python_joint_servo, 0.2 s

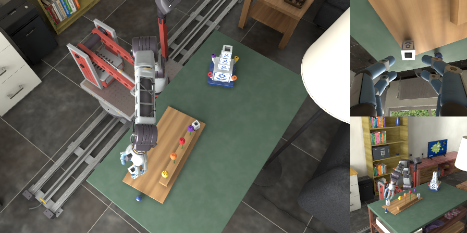R joints 51 19 77 -20 72 -31, 622 -526 949, -12 -38 -92, 96 -29 -1, 53, tips 18 -35 147, 18 34 146, -18 34 146, -18 -35 147. Torso joints 108. Base. Camera 972 -659 2158, -26 32 -91, 81 59 -2
arm.servo_j([0.899, 0.327, 1.339, -0.349, 1.258, -0.537])
arm.gripper.move(0.053)
arm.move_thumb(0.018, -0.035, 0.147)
arm.move_index(0.018, 0.034, 0.146)
arm.move_middle(-0.018, 0.034, 0.146)
arm.move_ring(-0.018, -0.035, 0.147)
torso.move(0.108)
base.move(0.000, 0.000, 0.000)

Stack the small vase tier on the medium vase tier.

arm.servo_j([0.901, 0.328, 1.347, -0.349, 1.247, -0.542])
arm.gripper.move(0.054)
arm.move_thumb(0.018, -0.035, 0.146)
arm.move_index(0.018, 0.035, 0.146)
arm.move_middle(-0.018, 0.035, 0.146)
arm.move_ring(-0.018, -0.035, 0.146)
